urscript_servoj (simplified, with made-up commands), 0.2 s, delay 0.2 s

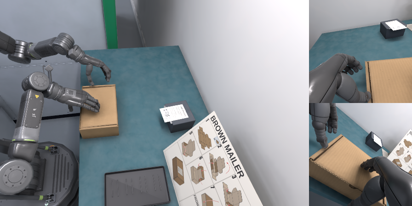R joints 43 17 -69 113 4 -99 72, 424 -4 946, 13 0 -99, 99 -4 13, 96, tips 15 -9 124, 21 104 125, 4 105 126, -12 105 121, -28 104 103. L joints 21 23 -22 111 22 -76 54, 500 135 956, 12 -44 -89, -97 -25 -1, 60, tips 14 -9 125, 21 -84 125, 4 -84 125, -12 -84 122, -28 -87 109. Torso joints 385. Base. Camera 549 -560 1671, 20 58 -79, 97 -21 9
right: servoj([0.7524, 0.2884, -1.1960, 1.9792, 0.0764, -1.7259, 1.2570])
right: rq_move(0)
right: set_thumb([0.015, -0.009, 0.124])
right: set_index([0.021, 0.104, 0.125])
right: set_middle([0.004, 0.105, 0.126])
right: set_ring([-0.012, 0.105, 0.121])
right: set_little([-0.028, 0.104, 0.103])
left: servoj([0.3698, 0.4018, -0.3922, 1.9363, 0.3755, -1.3198, 0.9499])
left: rq_move(96)
left: set_thumb([0.014, -0.009, 0.125])
left: set_index([0.021, -0.084, 0.125])
left: set_middle([0.004, -0.084, 0.125])
left: set_ring([-0.012, -0.084, 0.122])
left: set_little([-0.028, -0.087, 0.109])
set_torso([0.385])
set_base([0.000, 0.000, 0.0000])

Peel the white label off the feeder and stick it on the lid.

right: servoj([0.7961, 0.3330, -1.1878, 2.0838, 0.0563, -1.7648, 1.2474])
right: rq_move(85)
right: set_thumb([0.015, 0.009, 0.125])
right: set_index([0.021, 0.088, 0.125])
right: set_middle([0.004, 0.086, 0.125])
right: set_ring([-0.012, 0.087, 0.121])
right: set_little([-0.028, 0.091, 0.109])
left: servoj([0.4232, 0.5008, -0.3915, 1.9254, 0.5728, -1.1582, 0.6841])
left: rq_move(94)
left: set_thumb([0.014, -0.009, 0.124])
left: set_ring([-0.012, -0.085, 0.122])
left: set_little([-0.027, -0.086, 0.109])
set_base([0.000, 0.000, 0.0001])
